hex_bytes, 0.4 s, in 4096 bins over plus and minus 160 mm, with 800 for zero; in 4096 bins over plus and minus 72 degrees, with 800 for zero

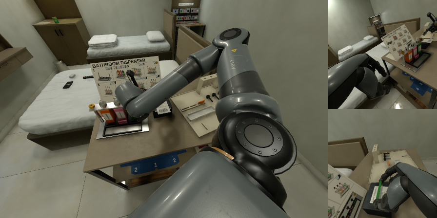R -46 381 442, -14 72 68, 99 7 13, 29, tips 16 14 123, 26 74 125, 6 45 64, -13 42 57. L -629 260 149, 34 94 6, -15 12 -98, 12, tips 17 -26 124, 25 -67 125, 6 -44 75, -13 -40 66. Base. Head -38 48. Camera 565, 0 74 67, 100 0 0

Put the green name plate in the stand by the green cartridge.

64D37B76079982182CDC4800800800800800800800800800800800800800800800800800800DF1800800800800800800800800800800800800800800800800800
